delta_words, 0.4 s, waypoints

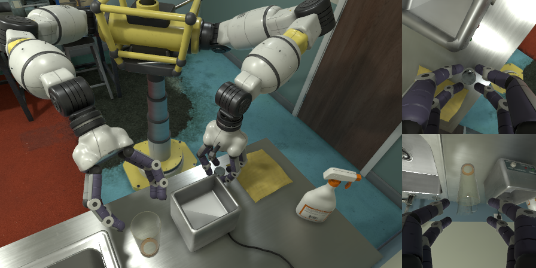R -127 678 374, 51 67 -53, 73 -1 69, 106, tips 29 -66 234, 29 66 234, -29 66 234, -29 -66 234. L 133 838 632, 0 100 -4, -86 2 51, 31, tips 29 28 234, 29 -28 235, -29 -28 235, -29 28 235. Camera 895, 5 71 70, 100 -7 0

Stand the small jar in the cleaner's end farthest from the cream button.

R right 18 down 80 near 20 tipnear 1 open 1t500500500i500500500m500500500r500500500 L right 0 open 1t500500500i500500500m500500500r500500500
